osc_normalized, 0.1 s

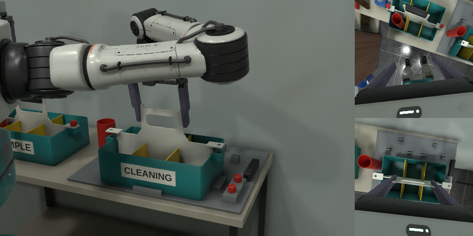R 318 -448 1012, 23 -11 -97, -44 -90 0, 120. L 369 -5 1147, 0 0 -100, 0 -100 0, 128. Base. Camera -713 -421 1376, 94 -6 -33, -7 -100 -2

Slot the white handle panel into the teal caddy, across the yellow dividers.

[-0.004, -0.005, -0.030, 0.000, 0.000, 0.000, -0.71, 0.000, 0.000, 0.000, 0.000, 0.000, 0.000, -1.00, 0.000, 0.000, 0.000]
